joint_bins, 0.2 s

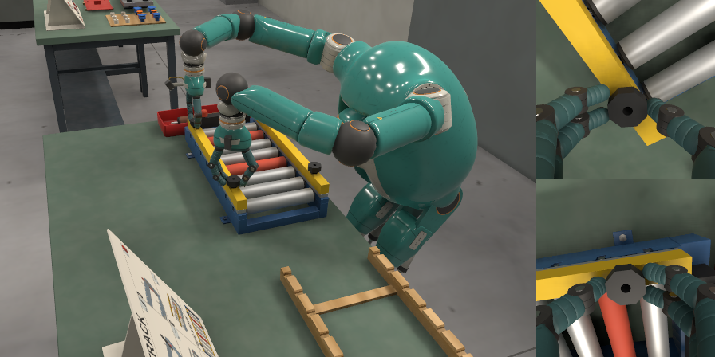R joints 116 67 -76 90 101 -93 146, 560 -213 118, 0 0 -100, -12 -99 0, 31, tips 0 -25 145, 12 23 146, -12 23 146. L joints 110 54 -63 85 -87 101 -160, 565 145 119, 0 1 -100, -81 58 1, 31, tips 0 26 146, 12 -22 146, -12 -22 146. Torso joints 388. Base. Camera 927 1214 796, -34 -79 -51, -93 37 3

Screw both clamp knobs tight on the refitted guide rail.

130 128 129 127 129 125 122 100 128 120 128 128 136 128 128 135 128 130 128 128 127 129 129 129 98 128 137 128 128 121 128 128 120 128 128 128 128 128
